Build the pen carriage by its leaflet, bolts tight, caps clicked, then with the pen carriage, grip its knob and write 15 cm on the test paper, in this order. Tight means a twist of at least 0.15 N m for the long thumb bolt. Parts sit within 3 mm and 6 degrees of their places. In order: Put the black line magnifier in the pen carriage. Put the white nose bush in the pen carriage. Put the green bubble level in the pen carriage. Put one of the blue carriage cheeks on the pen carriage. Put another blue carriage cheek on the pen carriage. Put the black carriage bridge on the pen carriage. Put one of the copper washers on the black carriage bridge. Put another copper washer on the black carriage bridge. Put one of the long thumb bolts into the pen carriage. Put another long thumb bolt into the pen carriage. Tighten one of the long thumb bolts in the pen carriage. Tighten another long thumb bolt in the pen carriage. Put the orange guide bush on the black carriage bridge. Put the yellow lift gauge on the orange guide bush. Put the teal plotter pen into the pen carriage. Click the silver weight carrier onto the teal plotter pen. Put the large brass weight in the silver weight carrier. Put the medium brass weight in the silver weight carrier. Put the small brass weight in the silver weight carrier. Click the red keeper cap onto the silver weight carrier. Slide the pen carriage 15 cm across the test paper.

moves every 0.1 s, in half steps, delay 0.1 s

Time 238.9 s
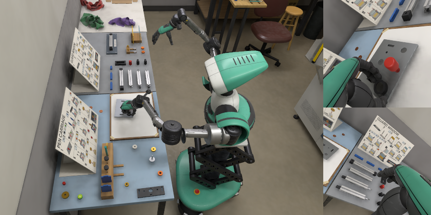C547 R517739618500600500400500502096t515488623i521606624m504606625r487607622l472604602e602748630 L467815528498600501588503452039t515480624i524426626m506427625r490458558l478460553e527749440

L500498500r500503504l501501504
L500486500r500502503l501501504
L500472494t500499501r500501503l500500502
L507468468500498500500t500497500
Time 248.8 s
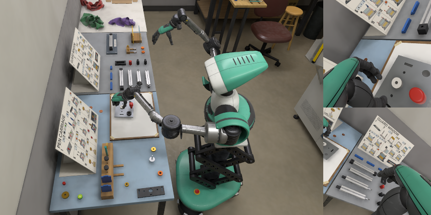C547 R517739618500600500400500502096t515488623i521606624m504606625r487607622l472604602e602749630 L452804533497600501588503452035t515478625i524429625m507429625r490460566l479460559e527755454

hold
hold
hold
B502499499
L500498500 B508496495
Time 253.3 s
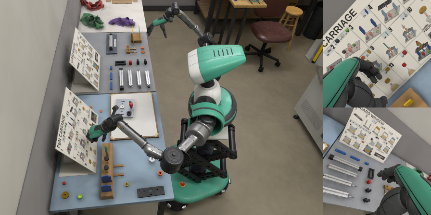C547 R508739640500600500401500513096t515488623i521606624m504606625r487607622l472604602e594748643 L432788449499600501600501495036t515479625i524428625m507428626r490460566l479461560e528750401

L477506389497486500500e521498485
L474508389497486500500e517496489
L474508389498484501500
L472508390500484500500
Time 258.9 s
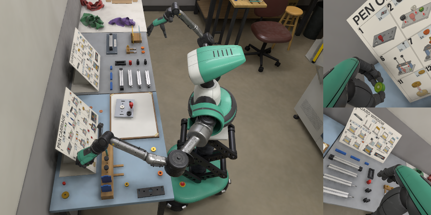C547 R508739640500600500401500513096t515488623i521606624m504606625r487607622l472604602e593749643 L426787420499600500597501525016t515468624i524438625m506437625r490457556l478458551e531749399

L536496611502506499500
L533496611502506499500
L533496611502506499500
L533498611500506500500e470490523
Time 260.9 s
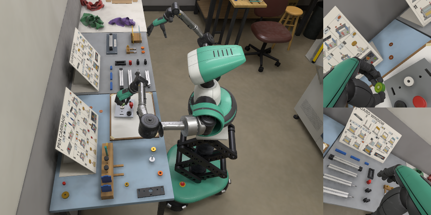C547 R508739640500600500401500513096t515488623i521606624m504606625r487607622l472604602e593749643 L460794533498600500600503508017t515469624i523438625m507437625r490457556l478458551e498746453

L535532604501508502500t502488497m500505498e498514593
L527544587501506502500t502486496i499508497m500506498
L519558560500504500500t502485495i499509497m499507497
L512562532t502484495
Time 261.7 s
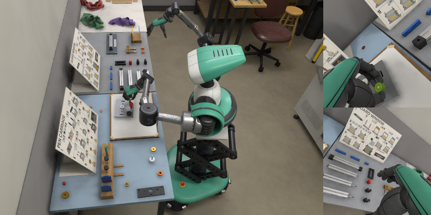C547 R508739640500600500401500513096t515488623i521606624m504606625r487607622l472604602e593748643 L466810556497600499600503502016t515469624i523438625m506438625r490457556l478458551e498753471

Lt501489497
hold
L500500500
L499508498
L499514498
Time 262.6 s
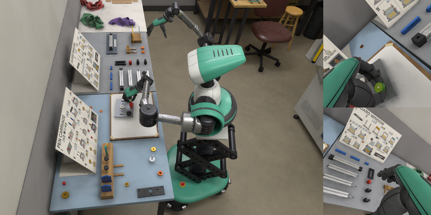C547 R508739640500600500401500513096t515488623i521606624m504606625r487607622l472604602e593748643 L466814556497600500600503502016t515469624i524438625m506437625r490457556l478458551e498755471

L499506498
L499506498e500496500
L499506498t501488497i499508498
Lt501489497
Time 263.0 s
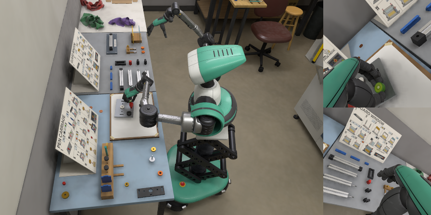C547 R508739640500600500401500513096t515488623i521606624m504606625r487607622l472604602e593748643 L466815555496600500600504502016t515469624i524438625m506438625r490457556l478458551e498755471

Lt501487496m500505498
Lt501485496i498509497
Lt501484495m500506497
hold
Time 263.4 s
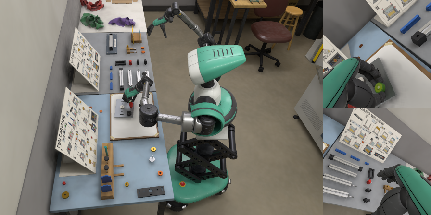C547 R508739640500600500401500513096t515488623i521606624m504606625r487607622l472604602e593748643 L466815555497600500600503502016t515469624i524438625m506438625r490457556l478458551e498755471

L497502500
L497502497
hold
L499502496
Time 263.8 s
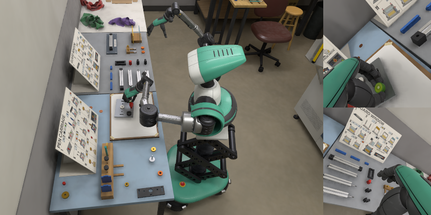C547 R508739641500600500401500513096t515488623i521606624m504606625r487607622l472604602e593748643 L466815555497600500600503502016t515469624i523438625m506438625r490457556l478458551e498755471

L502502496
L502502499
hold
L500502500
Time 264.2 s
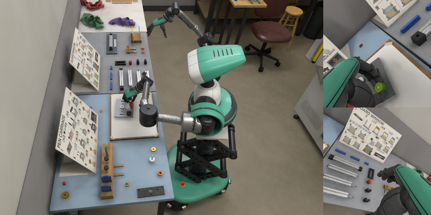C547 R508739641500600500401500513096t515488623i521606624m504606625r487607622l472604602e593748643 L466815555497600500600503502016t515469624i523438625m506438625r490457556l478458551e498755471

L498502501
L497500500
L496502498
hold
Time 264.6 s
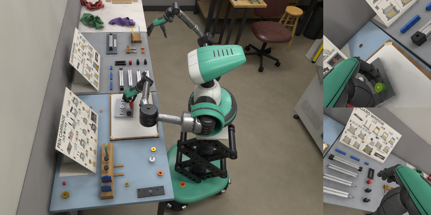C547 R508739640500600500401500513096t515488623i521606624m504606625r487607622l472604602e593748643 L466815556497600500600503502016t514469624i523438625m506438625r490457556l478458551e498755471

L499500498
L500500497i498510496m500505498
hold
Lt501486496i499509497m500504499
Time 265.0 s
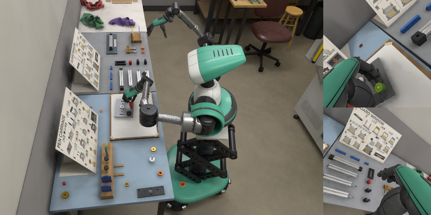C547 R508739641500600500401500513096t515488623i521606624m504606625r487607622l472604602e593748643 L466815555497600500600503502016t515469624i523438625m506438625r490457556l478458551e498755471

Lt501484495m500505498
hold
Lt501488497i498507498m500504499
Lt500496499i499503499m500501499
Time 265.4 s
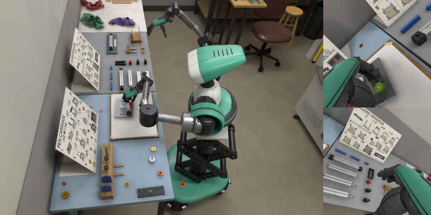C547 R508739641500600500401500513096t515488623i521606624m504606625r487607622l472604602e593748643 L466815555497600500600503502016t515469624i524438625m506438625r490457556l478458551e498755471

Lt500501500i500499500m500499500
Lt500501500i500499500m500499500
L500502500t500502500i500498500m500498500
Lt500502500i500498500m500497500
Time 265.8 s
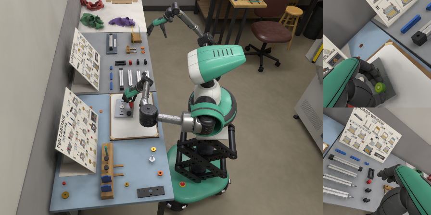C547 R508739640500600500401500513096t515488623i521606624m504606625r487607622l472604602e593748643 L466815555497600500600503503020t515471624i524436625m506436625r490457556l478458551e498755471

Lt500506500i500495500m500494500r500501501l500501501
Lt500506500i500495500r500501502
Lt500507500r500502506l501502505
Lt500506500r500501504l501501504
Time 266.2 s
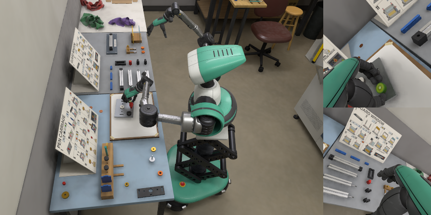C547 R508739640500600500401500513096t515488623i521606624m504606625r487607622l472604602e593748643 L465815555497600500600503503028t515474624i524431625m506431625r490458557l478459552e498755471

L503498500t500505501r500503504
L502490499r500502503l501501503
L500478500t500501501r500501503
L498470501t500498500
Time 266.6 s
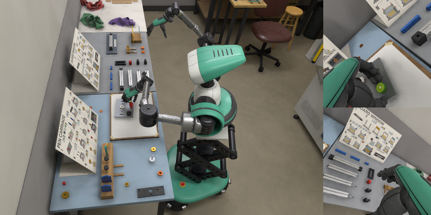C547 R508739641500600500401500513096t515488623i521606624m504606625r487607622l472604602e593749643 L466814555497600500600503502034t515480625i524430625m506430625r490461563l479461557e498755471

L500472500t500497500r500499501l500500502
L500482500r500499501
Lr500499501
hold
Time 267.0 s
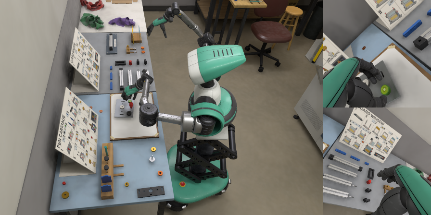C547 R508739640500600500401500513096t515488623i521606624m504606625r487607622l472604602e593748643 L466809555497600500600503502032t515477625i524430625m506430625r490460565l479461559e498753471

Lr500500501
hold
Lt500501500i500498501m500501500
Lt500508501i499489502m499509494
Lt500521502i496477502m499522478
Lt500529499i492470498m499522463
Lt500526497i493476496m499515460
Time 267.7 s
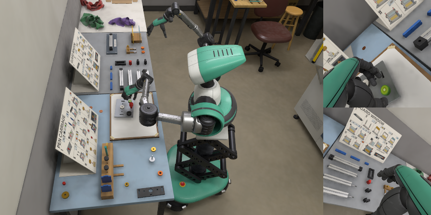C547 R508739640500600500401500513096t515488623i521606624m504606625r487607622l472604602e593748643 L466809555497600500600503502041t515486626i523418628m506442617r490460566l479461559e498753471

Lm501505473
hold
Lm501500495
hold
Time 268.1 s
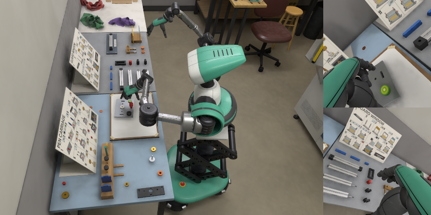C547 R508739640500600500401500513096t515488623i521606624m504606625r487607622l472604602e593748643 L466810555497600500600503502071t515511623i516394624m506456575r490460566l479461559e498753471

L500492497t500499501i499502501
L500478494
L500466479
L502460453t500498501i500501500
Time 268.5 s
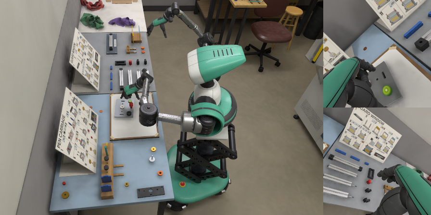C547 R508739641500600500401500513096t515488623i521606624m504606625r487607622l472604602e593748643 L466806554496600500600504502069t515511623i515398625m506456574r490460566l479461559e498752469

L503462424t500496501i500502500e496476424
L504468402500500497500t500491503i500506502m500500499r500500499l500500499e501474405
L505474391t500497501i500499500m500501500r500499500l500500501
L505476388t500496501i500501500r500500499l500499500
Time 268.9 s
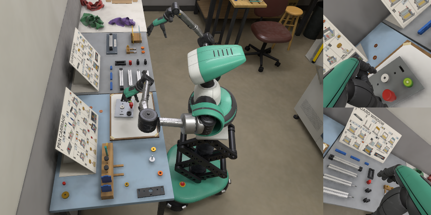C547 R508739640500600500401500513096t515488623i521606624m504606625r487607622l472604602e593748643 L467799536497600500600503503059t515504625i515404626m506456574r490460566l479461559e498747451

L506476390t500503499i500496499m500500501r500500501l500500501
L506478390t500500499i500501499
L505478388t500499499i500501499e541490394
L504478387t500497500i500503500e551490396
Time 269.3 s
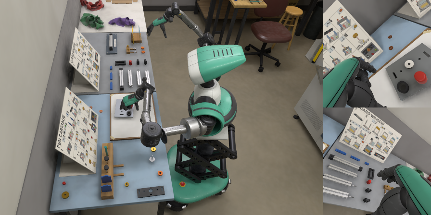C547 R508739640500600500401500513096t515488623i521606624m504606625r487607622l472604602e593749643 L468795514497600500600503502058t515504625i515404626m506456575r490460566l479461560e504746429

L502478388t500496500i500504500e559494400
L501478389t500499500i500501500e568502403
L498482389t500495501i500505501m500500498r500500498l500500499e574504411
L495484389499500498500t500497500i500502500m500500499r500500499
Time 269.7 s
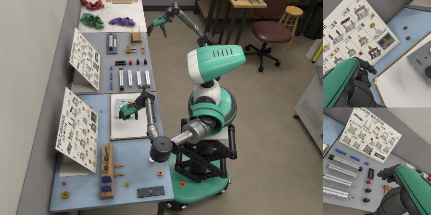C547 R508739640500600500401500513096t515488623i521606624m504606625r487607622l472604602e593749643 L469791495497600500600503502054t515501625i515406626m506456575r490460566l479461560e514746414

L492486389i500503500
L492488389i500501499m500500501r500500501
L489490388t500498499i500502499
L487492388t500497500i500502500
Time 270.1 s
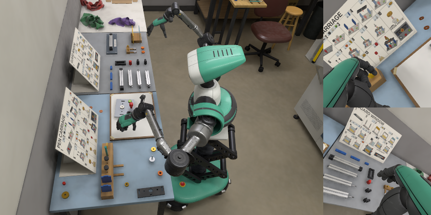C547 R508739640500600500401500513096t515488623i521606624m504606625r487607622l472604602e593749643 L467788469498600500600502502049t515497625i515410625m506456574r490460566l478461559e536749396

L482492389499498498500t500499500
L479494389t500494500i500507500m500500499r500500499
L478498390t500499500i500502500m499500500r499500500
L477498389t500496500i500503500m500500499
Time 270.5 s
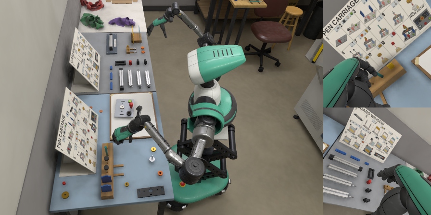C547 R508739640500600500401500513096t515488623i521606624m504606625r487607622l472604602e593749643 L464788450499600500600501503042t515493625i515415626m506456574r490460566l478461559e547751391

L475498390t500501500i500498500m500500501
L474502389t500500499
L472504390t500500499i500499500r501500500
L471502391t500499500
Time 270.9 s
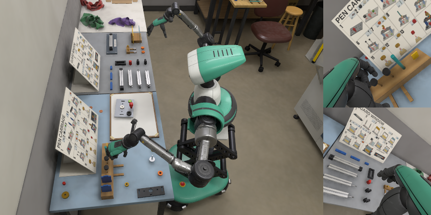C547 R508739640500600500401500513096t515488623i521606624m504606625r487607622l472604602e593749643 L459788425499600500600501503042t515493624i515414626m506456575r490460566l478461559e559752388

L471502391i500501500
L471504391
L473504397499498498500t500497500i500501500m500500499
L478504409t500493500i500505500m500500498r500499499l501500499
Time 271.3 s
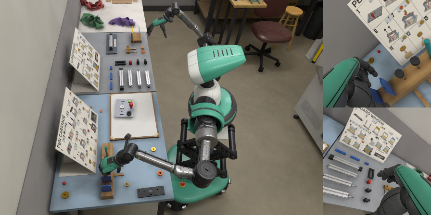C547 R508739640500600500401500513096t515488623i521606624m504606625r487607622l472604602e593749643 L453789403500600500600500503041t515491624i515415626m506456575r491460566l478461559e560752388

L482506429t500499500i500501500m500500499r499500500l501500501
L487508451t500502500i500499500m500500501
L494508474m500500501r500500501l500500501
L498504488
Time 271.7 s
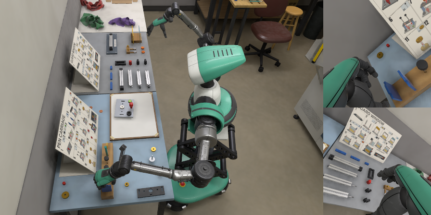C547 R508739640500600500401500513096t515488623i521606624m504606625r487607622l472604602e593749643 L451790393500600500600500503039t515490624i515416626m506456574r490460566l479461560e558752388

hold
hold
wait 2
L497510503500498500500
L493522504
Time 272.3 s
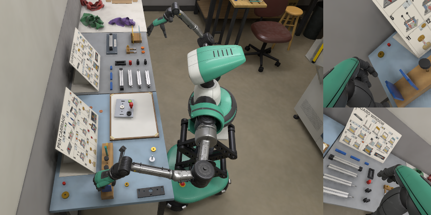C547 R508739640500600500401500513096t515488623i521606624m504606625r487607622l472604602e593749643 L450790392500600500600500503040t515491624i515415626m506456574r490460566l479461560e558752388

L491530505500498500500
L494532502
L498532501
L500532500
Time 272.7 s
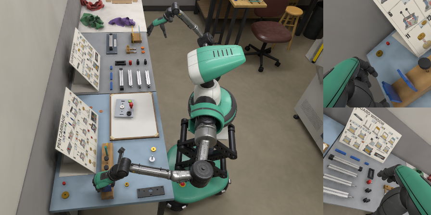C547 R508739640500600500401500513096t515488623i521606624m504606625r487607622l472604602e593749643 L449795393500600500600500505040t515491624i515415626m506456574r490460566l479461560e557752388

L500526500
L500524500
L500514500
hold
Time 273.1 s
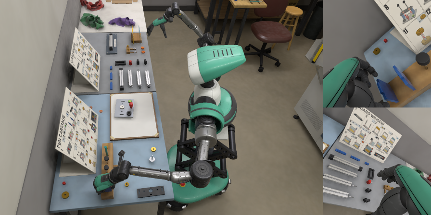C547 R508739640500600500401500513096t515488623i521606624m504606625r487607622l472604602e593749643 L449802393500600500600500505040t515491624i515415626m506456574r490460566l479461560e557753388

hold
Lt500497500i500502500
Lt500491500i500508500
Lt500488500i500511500
Lt500489500i500512500
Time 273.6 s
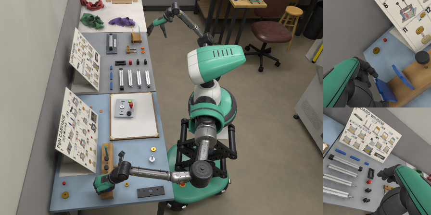C547 R508739640500600500401500513096t515488623i521606624m504606625r487607622l472604602e593749643 L449802393500600500600500505033t515486624i515420626m506456574r490460566l479461560e557753388

Lt500498500i500503500r500500499
Lt501492498i501509498m500500498r500500498l500499498
Lt500499500i500502500m500500501r499500500l500499500
Lt500498500i500505500m500500501
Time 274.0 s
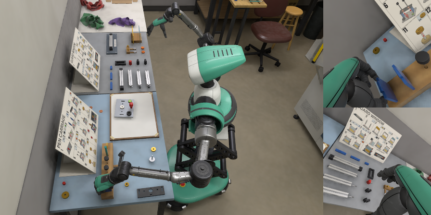C547 R508739640500600500401500513096t515488623i521606624m504606625r487607622l472604602e593749643 L449802393500600500600500505018t516477624i516430625m506456573r490460565l479461559e557753388

Lt500492499i501510498m500500498r500500498l500500499
Lt500499500i500502500m500499500r501500500l500501500
Lt499502501i499496501m500500501r500500501
Li499493501
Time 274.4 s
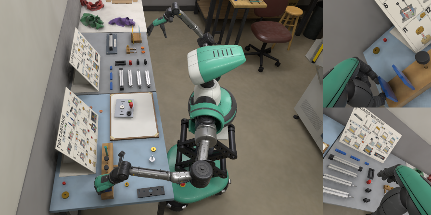C547 R508739640500600500401500513096t515488623i521606624m504606625r487607622l472604602e593749643 L449802393500600500600500505015t515474624i516433625m506456574r490460566l478461559e557753388

hold
hold
Lt500504500i499495500
Lt501509499i500490500
Lt501514499i500486500
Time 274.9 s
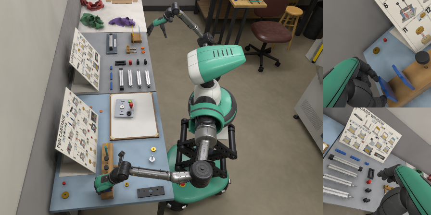C547 R508739640500600500401500513096t515488623i521606624m504606625r487607622l472604602e593749643 L449802393500600500600500505020t515478625i515429625m506457575r490460566l478461559e557753388

Lt500511500
hold
hold
hold
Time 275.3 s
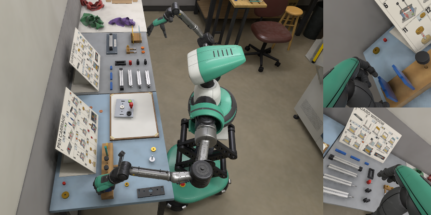C547 R508739640500600500401500513096t515488623i521606624m504606625r487607622l472604602e593749643 L449802393500600500600500505041t515492625i515415625m506457575r490460566l478461559e557753388

hold
L500494500
L500480500
L500462500
L500442500
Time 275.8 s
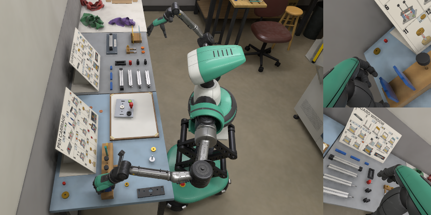C547 R508739640500600500401500513096t515488623i521606624m504606625r487607622l472604602e593749643 L449800393500600500600500505041t515492625i515415625m506457575r490460566l478461559e557753388

L500424500
L500410500
L500402500
L500400500
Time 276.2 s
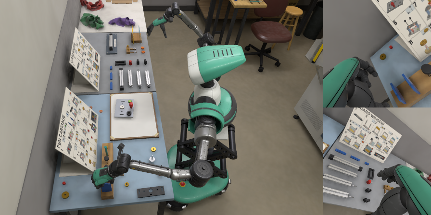C547 R508739640500600500401500513096t515488623i521606624m504606625r487607622l472604602e593749643 L449781393500600500600500505041t515492625i515415625m506457575r490460566l478461559e555751388

L500406500
L500418500
L500436500
L498454501
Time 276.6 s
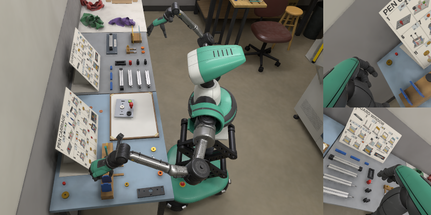C547 R508739640500600500401500513096t515488623i521606624m504606625r487607622l472604602e593749643 L449766393500600500600500504041t515492625i515415625m506457575r490460566l478461559e552750389

L500472500
L500488500
hold
hold
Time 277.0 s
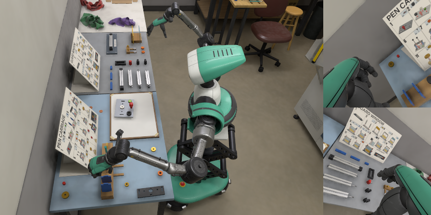C547 R508739640500600500401500513096t515488623i521606624m504606625r487607622l472604602e593749643 L449761393500600500600500504041t515492625i515415625m506457575r490460566l478461559e549749390

hold
L499496511
L500484537503500500500
Re500502500 L501468572503502500500e488486505
L509454603503502500500e481480508
Re500502500 L517442619502502499500e479472510
